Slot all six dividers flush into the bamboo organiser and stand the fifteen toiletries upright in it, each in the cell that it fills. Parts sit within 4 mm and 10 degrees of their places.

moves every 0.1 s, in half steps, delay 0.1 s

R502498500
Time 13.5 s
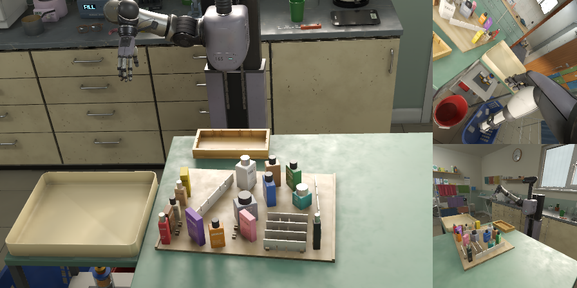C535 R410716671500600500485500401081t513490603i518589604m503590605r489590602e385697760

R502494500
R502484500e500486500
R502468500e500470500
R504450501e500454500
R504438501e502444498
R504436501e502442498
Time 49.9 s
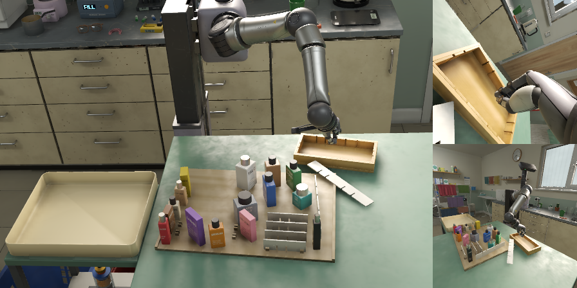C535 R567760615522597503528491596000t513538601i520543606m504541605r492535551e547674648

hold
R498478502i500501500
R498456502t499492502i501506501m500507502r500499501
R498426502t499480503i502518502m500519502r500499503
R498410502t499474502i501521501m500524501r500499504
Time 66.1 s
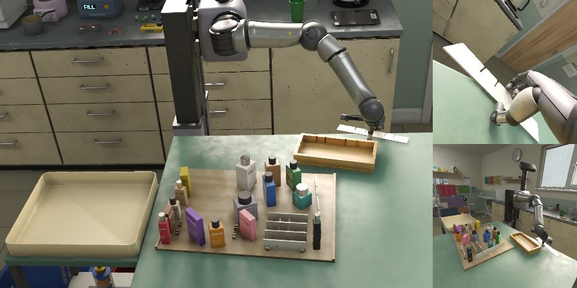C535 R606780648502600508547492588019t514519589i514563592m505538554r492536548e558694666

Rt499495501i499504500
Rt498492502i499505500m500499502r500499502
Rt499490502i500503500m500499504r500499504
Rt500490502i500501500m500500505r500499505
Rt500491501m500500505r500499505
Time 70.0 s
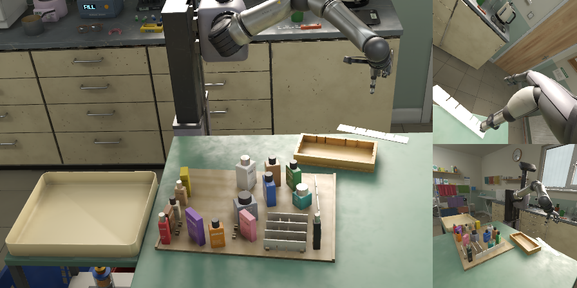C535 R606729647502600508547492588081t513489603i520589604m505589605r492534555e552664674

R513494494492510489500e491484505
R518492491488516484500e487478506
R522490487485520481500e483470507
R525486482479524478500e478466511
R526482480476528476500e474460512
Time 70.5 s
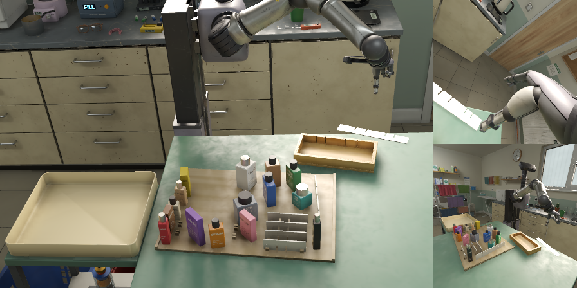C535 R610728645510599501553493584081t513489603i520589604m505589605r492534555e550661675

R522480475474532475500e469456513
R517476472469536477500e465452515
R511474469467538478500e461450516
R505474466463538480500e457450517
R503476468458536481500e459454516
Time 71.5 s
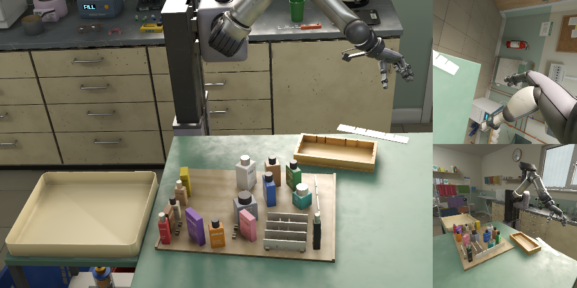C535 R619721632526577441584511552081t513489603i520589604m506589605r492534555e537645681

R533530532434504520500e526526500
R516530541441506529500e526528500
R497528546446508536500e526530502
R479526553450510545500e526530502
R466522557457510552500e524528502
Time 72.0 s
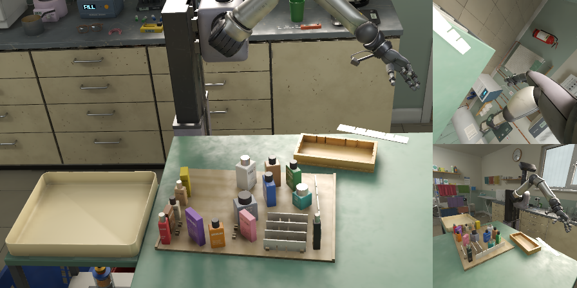C535 R625727638514545412582545536081t513489603i520589604m506589605r492534555e542650681

R455520564464508557500e522528500
R447516566470506562500e520528499
R440512567476504563500e518526499
R439506565482504564500e518526499
R439502563486504563500e516524501
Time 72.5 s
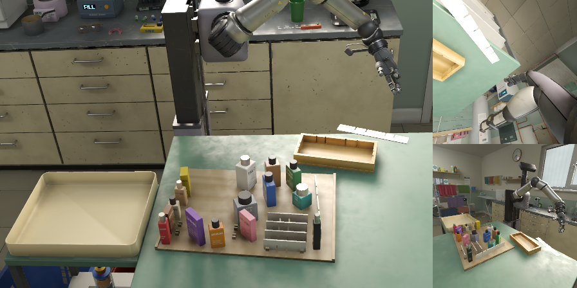C535 R615731650496521402556581516081t513489603i520589604m506589605r492534555e547656681

R444498558490502559500e514522500
R449494552493500554500e512520500
R456492546496500548500e510518500
R463490539498500540500e506514499
R471490530499500530500e506510501
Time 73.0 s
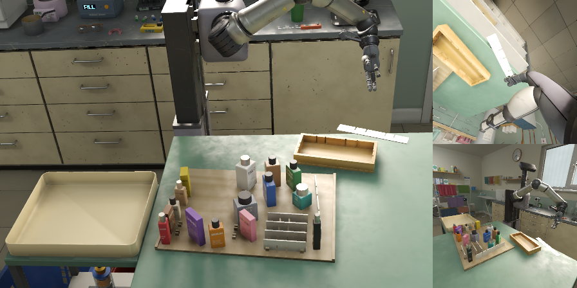C535 R604730662489511401517598509081t513489603i520589604m506589605r492534555e550661681

R478492521500500522500e504506501
R486494512e502504500
hold
hold
R500498502500500500500
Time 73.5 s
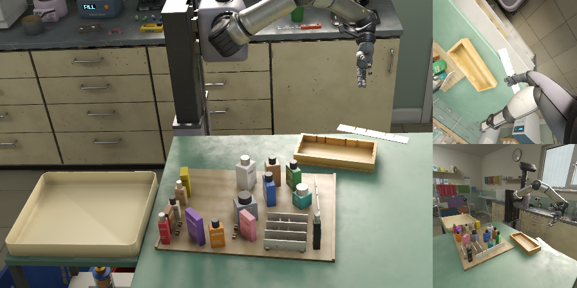C535 R599729666487509401501600509081t513489603i520589604m506589605r492534555e551662681

hold
hold
R498518502t499506501i500498501m500498500
R498538502t499515501i500489501m500489500
R498556500t500515501i500488501m500488500
R498562500t500512500i500489500m500488500
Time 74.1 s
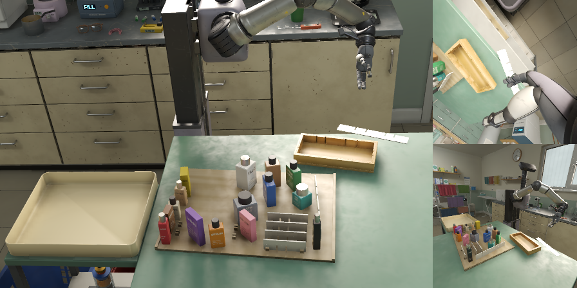C535 R599733666487509401501600509070t512500605i520581606m505583605r492534555e552664681

R498564502t500512500i500490500m500488500
R498564502t500514500i500489500m500488500
R498564502t500514500i500489500m500488500
R498564502t500511500i500489500m500488500
R498560502t500509500i500487500m500488500e516544501
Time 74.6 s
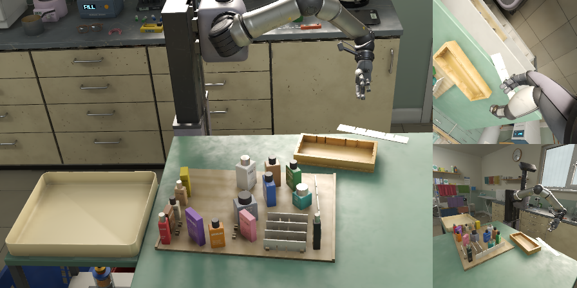C535 R599747666487509401501600509032t513519605i520564606m505564605r492534555e555672683

R498556502t500503500i500494500m500494500
R498556500t500503500i500493500m500494500
R498560500t501508498i499494499m500495499r500500499
R498564502t500502500i500497500m500497500r500500501
R500564502r500500501
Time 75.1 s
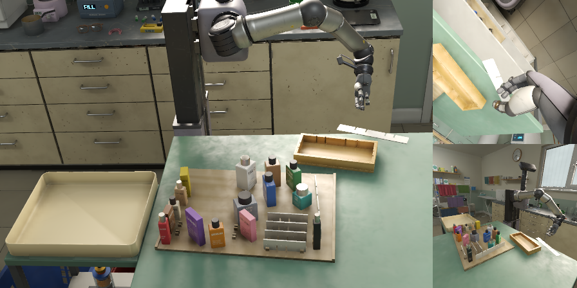C535 R599760666487509401501600509011t513529604i520552605m505552605r492534555e558681684

R500564502
R500564502
R498562502r500500499
R498556500
R498538500
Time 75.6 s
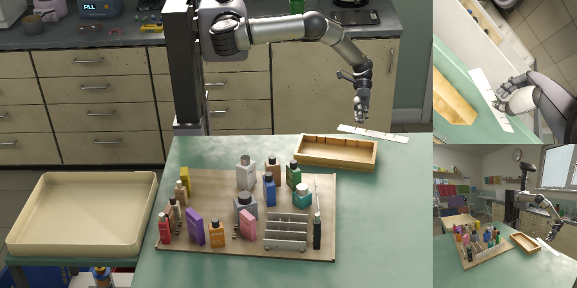C535 R599774666487509401501600509013t513527605i520552606m505552606r492534556e560693686

hold
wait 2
R498498502
hold
R498498489
R495498469
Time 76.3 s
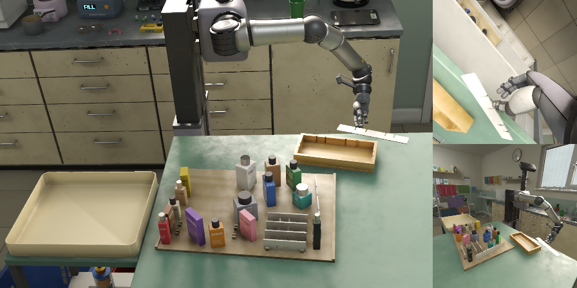C535 R599778666487509401501600509013t513527605i520552606m505552606r492534555e560697687

R494500452e500488465
R491502446
R493502456
R496500473
hold
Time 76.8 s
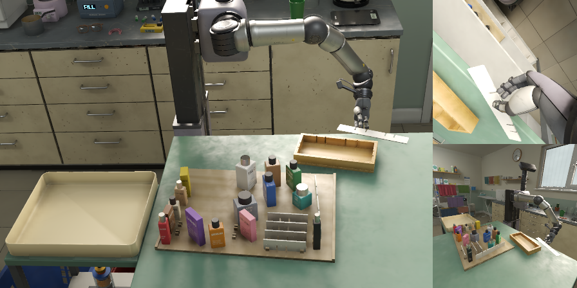C535 R598778658487509401501600509013t513527605i520552606m505552606r492534555e560696682

hold
R498498502
hold
Rt500505500i500494500m500495500
Rt500506500m500494500
Rt500506500i500493500m500494500
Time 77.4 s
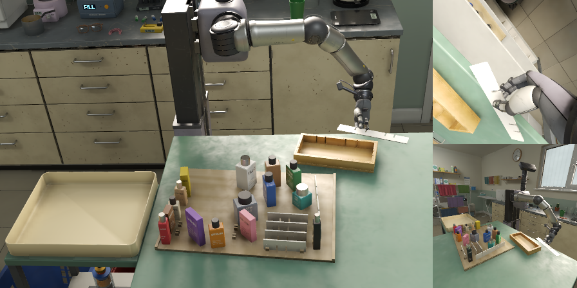C535 R598778656487509401501600509008t513529605i520549606m505549606r492534555e560696681

Rt500506499i500493499m500494499
Rt500503499i500497499m500499499
Rt502515494i498492496m499493496r500500499
Rt504528485i496487493m498488492r500500497
Rt505535477i495482490m498483489
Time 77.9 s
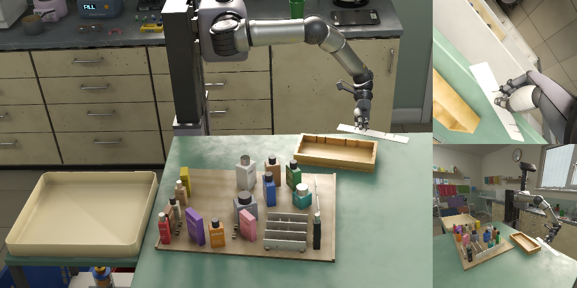C535 R598778656487509401501600509000t513534604i521544605m506545605r492534555e560696681

Rt505534479r500500498
Ri495481490r500500498
R498494502r500500498
R498476502t506533479r500500498
R498454500502502500500
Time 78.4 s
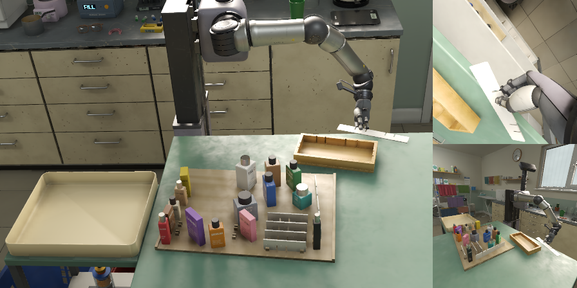C535 R598778656487509401501600509000t512535604i520544605m506545605r492534551e560695681

R499422494507514497500m498483489r500500498
R498402488511528492500
R496404477521548485500
R493422468526566478500r500501499
R490448460529576472500e479468418
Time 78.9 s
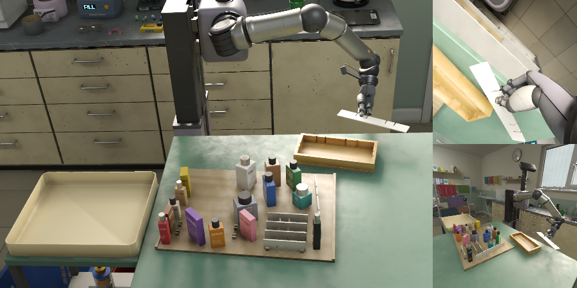C535 R597762654471518406509598516000t512535604i520544605m505545605r492534549e558683676

R491468458526580468500
R489482458522582463500
R487488457519582460500r500501499
R487490457513582458500
R485492457509582457500
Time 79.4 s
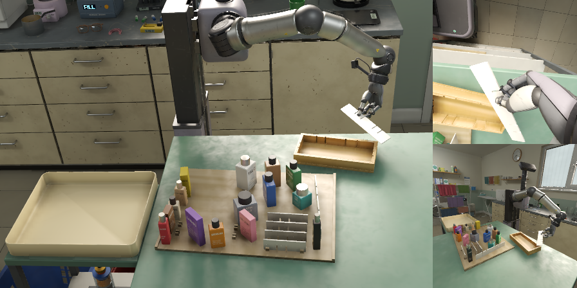C535 R594757646432546442545588517000t512535604i520544605m505545605r492535547e553677660

R483494457503580458500
R482494459499580457500
R482494459493580458500e454460456
R480494460487582457500e457458467
R480494460482582461500
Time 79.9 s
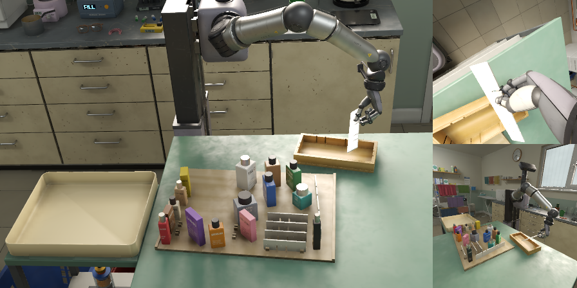C535 R591757638429569485571569482000t512535604i520544605m505545605r492536547e545669648

R478494460478582462500
R478494462473580465500
R480494462469580469500
R479494464466580472500
R479496464463582476500
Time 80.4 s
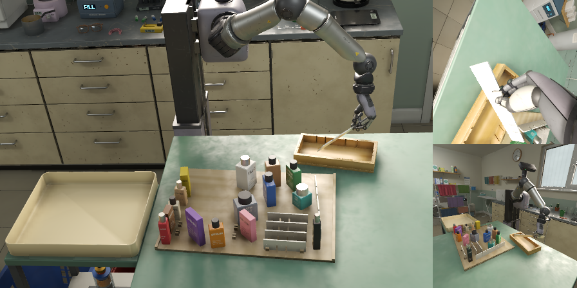C535 R587757630449586508559542431000t512535604i520544605m505545605r492536547e539660649

R481496465460582481500e531496562
R481498467458582487500e537512561
R483500467455582493500e542530553
R483504467456580497500
R485510469459574501500
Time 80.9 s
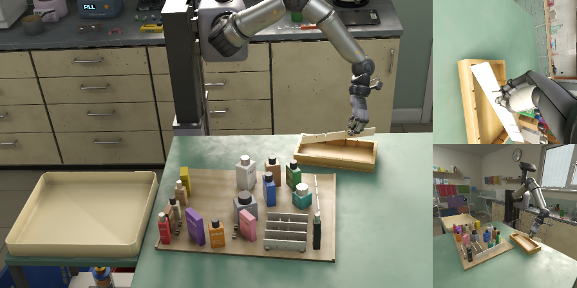C535 R584757622465593507509512401000t512535604i520544605m505545605r492536547e545659661

R486514473465566504500
R490512484475544504500
hold
hold
hold
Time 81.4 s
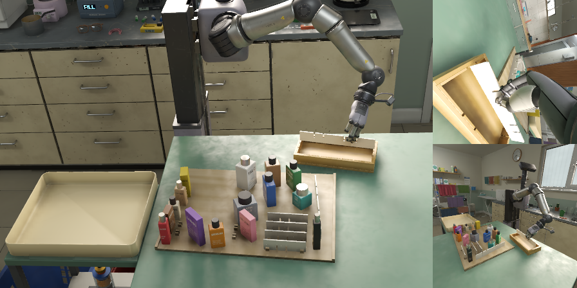C535 R582760617465594502473492404000t512535604i520544605m505545605r492536547e553670666

hold
hold
R501500504495498505500
R503502507492498511500
R503506509492498511500
R501510506
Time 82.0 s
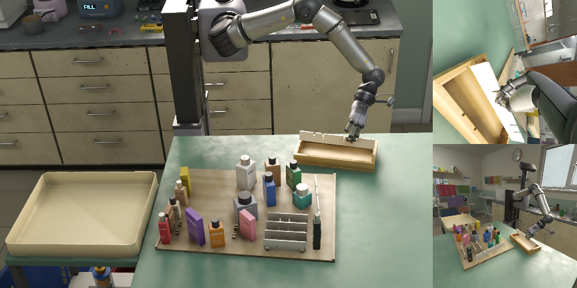C535 R582760617462593499474489404000t512535604i520544605m505545605r492536547e554671667

R498510502
R496506499
R496502497
hold
R496498497
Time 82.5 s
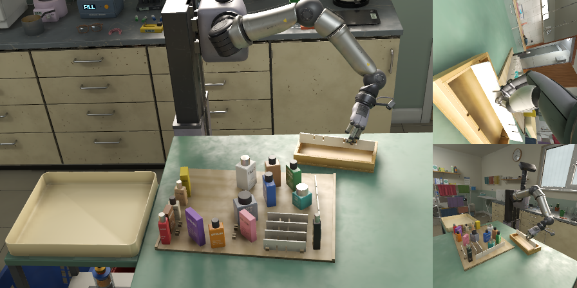C535 R582762617460591498475486404000t512535604i520544605m505545605r492536547e555674668

R496498497
hold
hold
R499500504
R501500506
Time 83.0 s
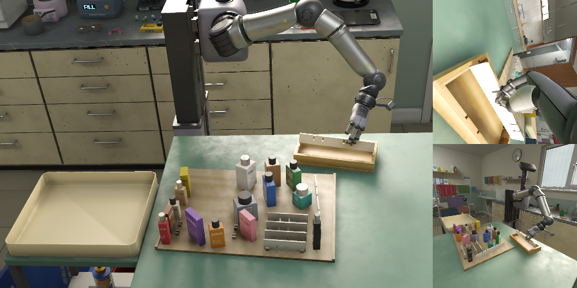C535 R582762616460591498475487404000t512535604i520544605m505545605r492536547e555674667

hold
hold
hold
R500500502499500496500
R500502502497498493500
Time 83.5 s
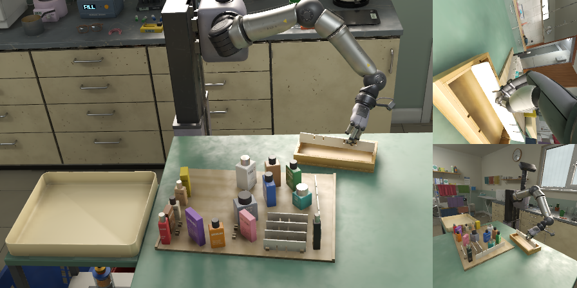C535 R582762617460591498475487404000t512535604i520544605m505545605r492536547e555674667

R500502502497500493500
hold
R499500504498502498500
R499500504498504498500
hold
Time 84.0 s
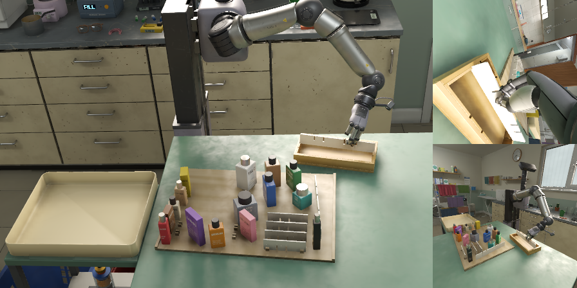C535 R582763617463593496474486404000t512535604i520544605m505545605r492536547e555674668

hold
R500498502500500498500
hold
R498498502500498498500
hold
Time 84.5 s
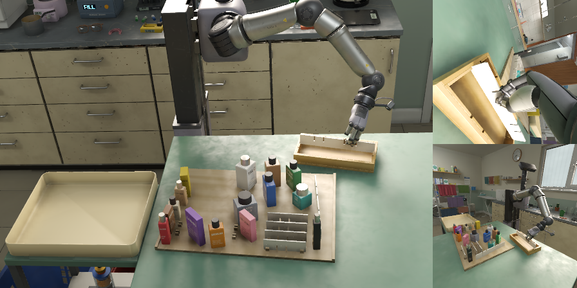C535 R582763617464593497473486405000t512535604i520544605m505545605r492536547e555674668

R498500502498498498500
hold
hold
hold
R500508502
R498520502
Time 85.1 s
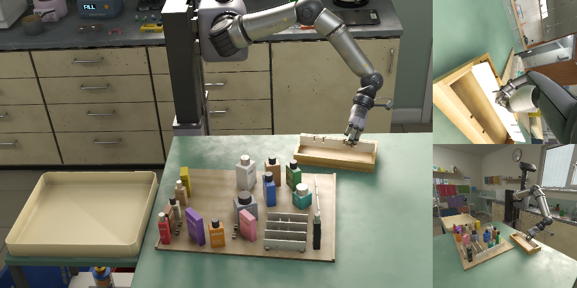C535 R582763617465594496474486405000t512535604i520544605m505545605r492536547e555673669

R498530502
R498530502
R498520502
hold
hold
